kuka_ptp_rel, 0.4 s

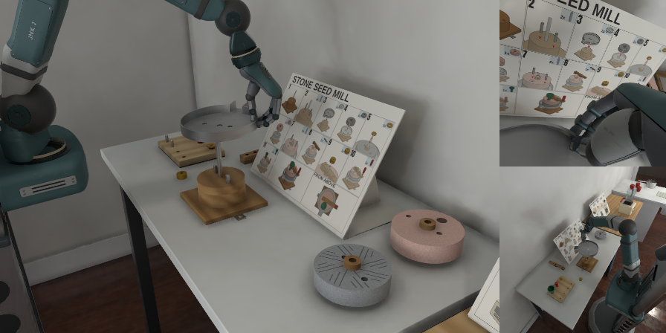R joints 25 17 104 42 13, 519 -192 223, -24 27 -93, 75 -56 -35, 0, tips 16 46 122, 24 58 124, 6 60 124. Torso joints 659. Base. Camera 16 -1100 579, 43 80 -42, 87 -49 -5

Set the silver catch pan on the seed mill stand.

PTP_REL {A1 0.53, A2 -0.31, A3 2.19, A4 -1.82, A5 0.05}
